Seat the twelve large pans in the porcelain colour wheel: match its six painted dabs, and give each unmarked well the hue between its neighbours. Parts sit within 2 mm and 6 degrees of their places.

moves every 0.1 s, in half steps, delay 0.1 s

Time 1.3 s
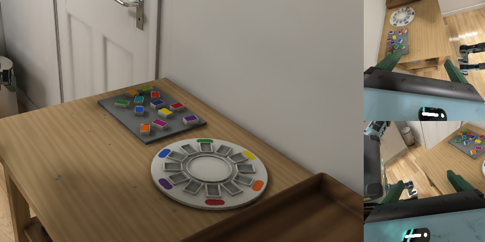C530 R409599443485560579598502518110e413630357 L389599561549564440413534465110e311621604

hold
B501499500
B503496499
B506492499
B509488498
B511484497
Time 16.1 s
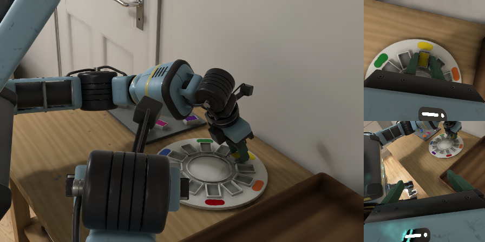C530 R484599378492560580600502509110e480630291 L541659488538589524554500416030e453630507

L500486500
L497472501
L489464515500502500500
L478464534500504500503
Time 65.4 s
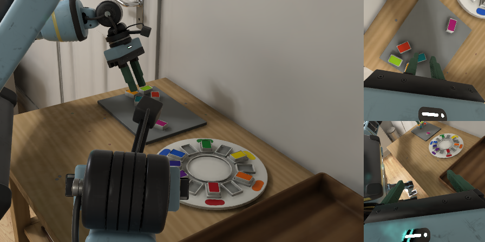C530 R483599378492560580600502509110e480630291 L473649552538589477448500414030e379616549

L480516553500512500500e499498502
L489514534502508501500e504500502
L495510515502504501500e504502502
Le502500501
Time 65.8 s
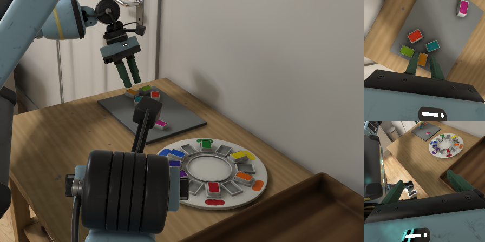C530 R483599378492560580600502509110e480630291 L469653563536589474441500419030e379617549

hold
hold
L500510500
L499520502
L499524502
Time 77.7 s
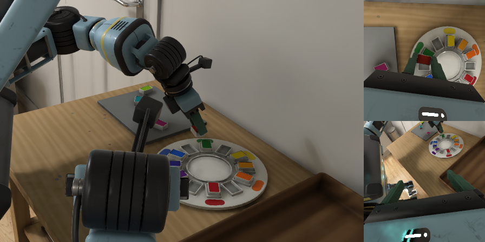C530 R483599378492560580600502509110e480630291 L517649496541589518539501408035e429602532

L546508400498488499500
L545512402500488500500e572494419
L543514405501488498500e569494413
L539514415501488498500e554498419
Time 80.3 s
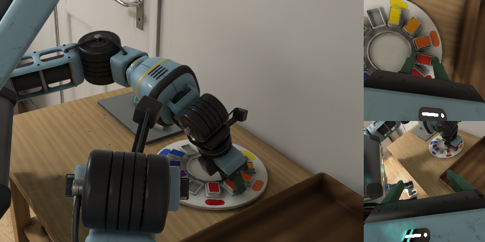C530 R483599378492560580600502509110e480630291 L534659459538589525554500416044e457605498

L498474504
L489472519500504500500
L475474539499508502500
L462476559499510502500
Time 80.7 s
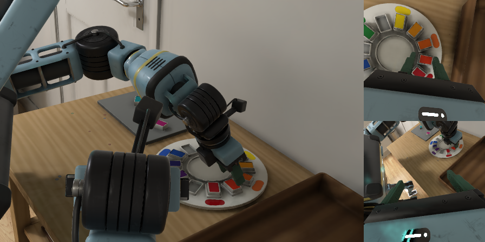C530 R484599378492560580600502509110e480630291 L532654462539589524552500415044e456603500

L453478573499512502503
L449482582499516502500
L447486588499516502500e426494585
L443490591499516502500
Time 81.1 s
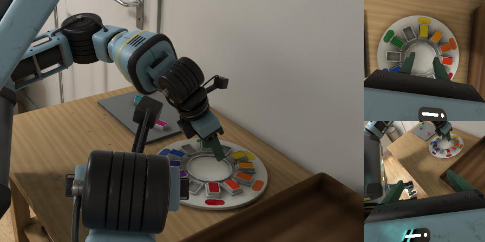C530 R483599378492560580600502509110e480630291 L522649478540590519543500410047e445601517

L444492589499516502500
L444494589500516500500
L443496591499516502500
L443498591499514502500e410514551
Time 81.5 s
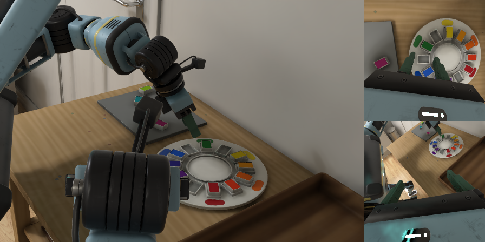C530 R483599378492560580600502509110e480630291 L509648498542590514531500405047e426603534

L444500589499514502503e409516544
L444502589499516502500e411518536
L443504591501516503500
L444504589502516501500
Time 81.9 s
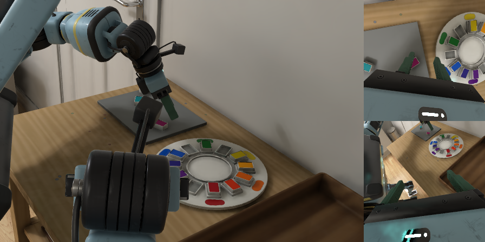C530 R483599378492560580600502509110e480630291 L495648521542590508518500402050e401608546

L444506589500516500500
L443510591499516502500
L446510590501516503503
L451514579501514503500
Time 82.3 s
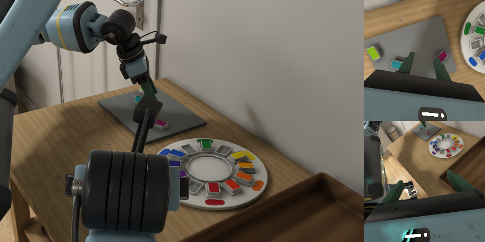C530 R483599378492560580600502509110e480630291 L484649538542591503508500400050e388612548

L458516567500512500500
L469514549500508500500
L479512532502506501500
L491508516
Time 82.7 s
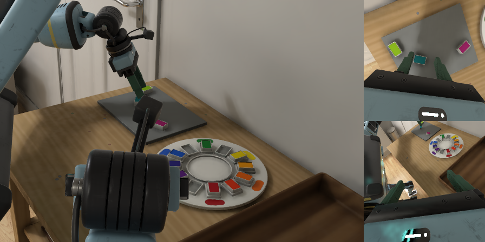C530 R483599378492560580600502509110e480630291 L476652551542591500499500400053e378616549

hold
hold
L499510502
L499522502
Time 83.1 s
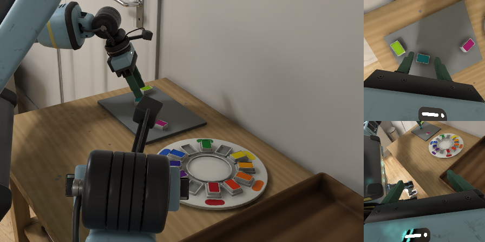C530 R483599378492560580600502509110e480630291 L475653553542591500498500400053e376616548

L500526500
L500524500
L500516500
L500508500
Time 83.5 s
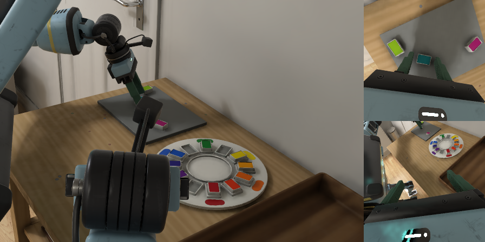C530 R483599378492560580600502509110e480630291 L475658553542591500499500400053e376617548

L500504500
hold
hold
L500500500500500500478
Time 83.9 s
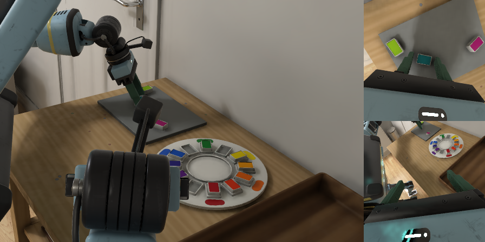C530 R483599378492560580600502509110e480630291 L475659553542591500499500400053e376617548

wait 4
L500500500500500500495
hold
hold
L500486500
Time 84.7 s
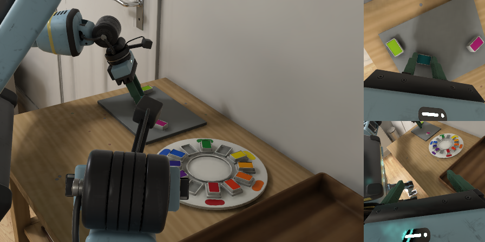C530 R483599378492560580600502509110e480630291 L475659553542591500499500400035e376617548

L502470496
L510466483499496502500e513486500
L522470466499488502500e525484498
L535472448500484500500e536484499
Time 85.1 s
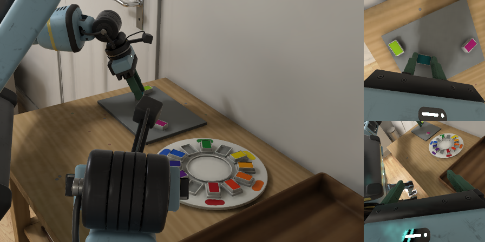C530 R483599378492560580600502509110e480630291 L476654551542591500500500400035e377616549

L542478433500480500500e547482497
L547482422500478500500e559478496
L551488418500478500500e565474492
L552496416500478500500e576478488
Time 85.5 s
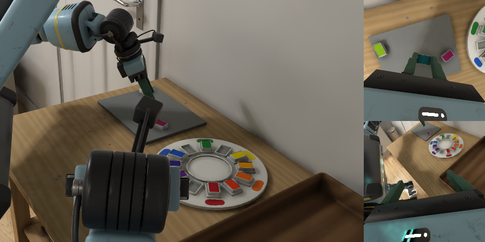C530 R483599378492560580600502509110e480630291 L485649537541591506515500401035e387612548

L551498418500476500500e580482484
L551502418498476499500e583478477
L552506416499476497500
L551510418500476500500
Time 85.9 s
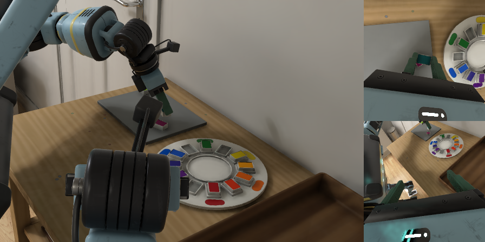C530 R483599378492560580600502509110e480630291 L496649519539591513532500405035e405607544

L550512420500478500500
L544518428500480500500
L537520438501482498500e565492459
L527518455500486500500
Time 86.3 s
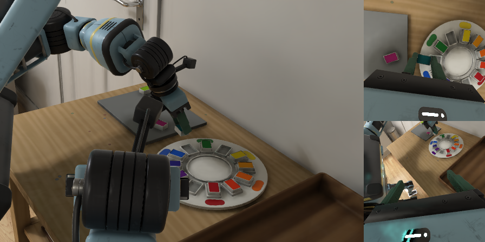C530 R484599378492560580600502509110e480630291 L507652501537591520547500412035e424604536

L517514473500492500500
L508510488500496500500
L502504496
hold
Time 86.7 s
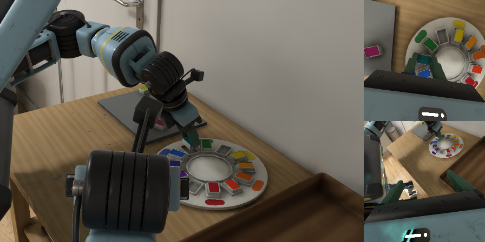C530 R483599378492560580600502509110e480630291 L511655494535591523554501416035e432604530

L500500500
hold
L500506500
L497512501
L497514501
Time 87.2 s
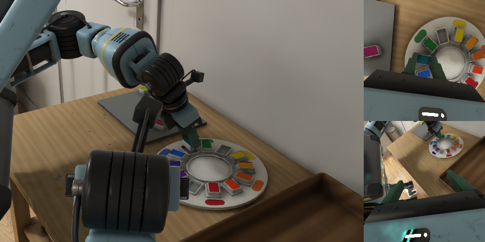C530 R483599378492560580600502509110e480630291 L511656494535591523554501416035e432605530

L500512500
L500512500
L500510500
L500506500
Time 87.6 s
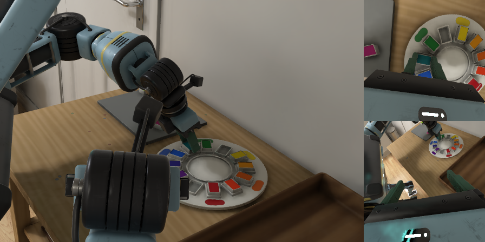C530 R483599378492560580600502509110e480630291 L511659494535591523554501416035e432606531

hold
hold
L500500500500500500510
L500500500500500500509
hold
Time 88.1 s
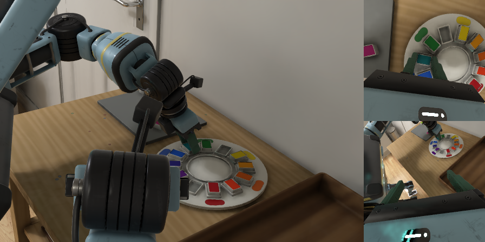C530 R483599378492560580600502509110e480630291 L511659494535591523554501416044e432606531

hold
L500494500
L500480500
L496470509498498499500
L488470527
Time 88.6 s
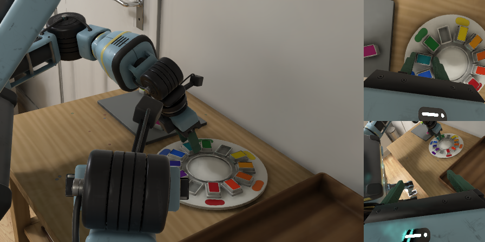C530 R483599378492560580600502509110e480630291 L511657494535591523554501416044e432605531

L479472550500496500500
L472474571501494498500e448492531
L466478584501494498500e438494535
L461482590500494500500
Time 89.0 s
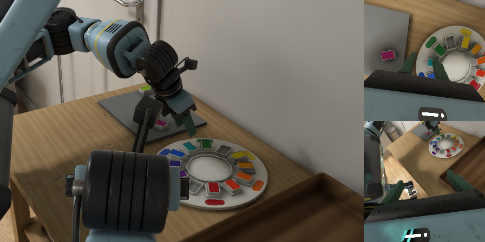C530 R484599378492560580600502509110e480630291 L507651505535590524557500418044e424604536

L459490594502494501500
L461492594503494499500
L461494594501494498497
L461496594501494498500
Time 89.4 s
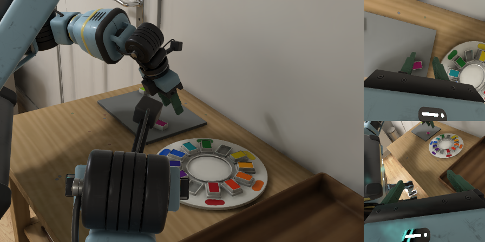C530 R483599378492560580600502509110e480630291 L498648525534590526560500420044e409606543

L460500596500494500500e440510516
L460504596500494500500
L461506594503494499500
L459510594503492499500
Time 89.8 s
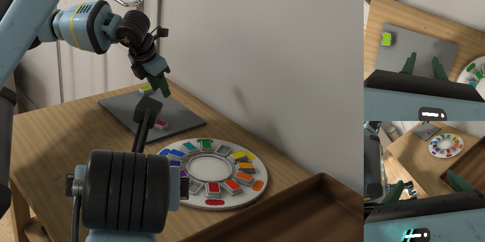C530 R483599378492560580600502509110e480630291 L489648546534590528564500423041e396609547

L462512588
L469514578500496500500
L474516561501494498500
L484518541
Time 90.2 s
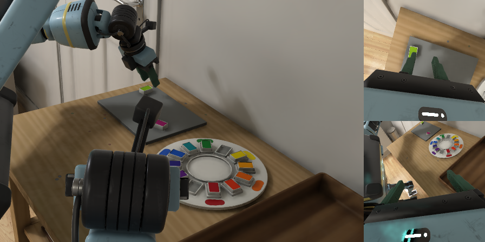C530 R483599378492560580600502509110e480630291 L481650566533590530567500426041e387612548

L491512524
L496504509
hold
hold
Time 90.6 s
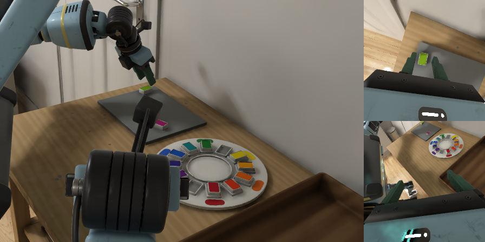C530 R483599378492560580600502509110e480630291 L479653572533589531568500427041e384614549

hold
L502510501
L502522501
L500526500
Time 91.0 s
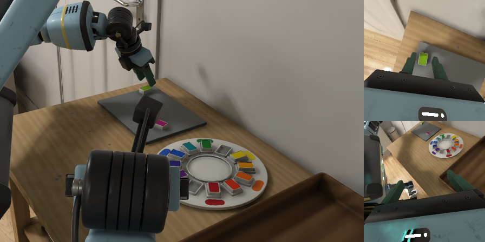C530 R483599378492560580600502509110e480630291 L479654572533589531568500427041e384614549

L500522500
L500516500
L501508498
L501502498
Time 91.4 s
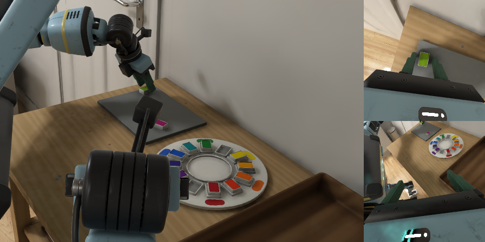C530 R483599378492560580600502509110e480630291 L479659572533589531568500427041e384615549

L500500500
L500500500500500500478
hold
hold
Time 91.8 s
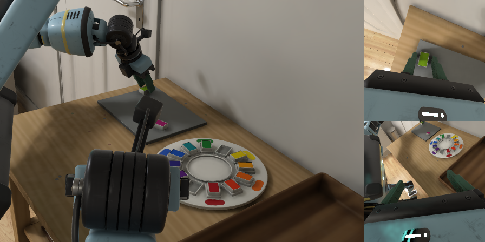C530 R483599378492560580600502509110e480630291 L479659572533589531568500427030e384615549

hold
hold
L500500500500500500495
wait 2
L500486500
L502472496
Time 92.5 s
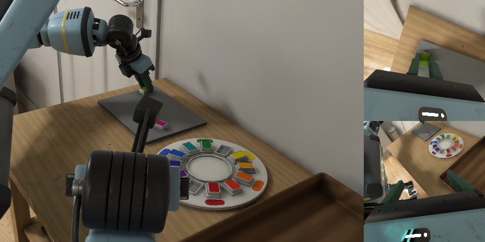C530 R483599378492560580600502509110e480630291 L479659572533589531568500427023e384615549

Re500498500 L512468483500498500500e514482498
L524472467500494500500
L538474447500492500500
L546480433499492502500
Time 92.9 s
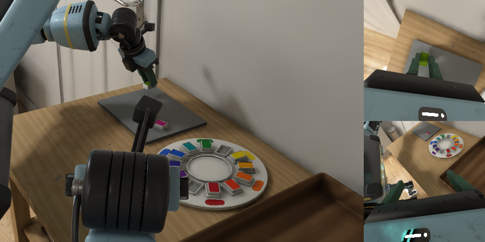C530 R483599378492560580600502509110e480630291 L483652566533589532570500429023e387612548

L554484426500490500500
L556488420500490500500
L557492418500490500500e574476479
L557494418500490500500
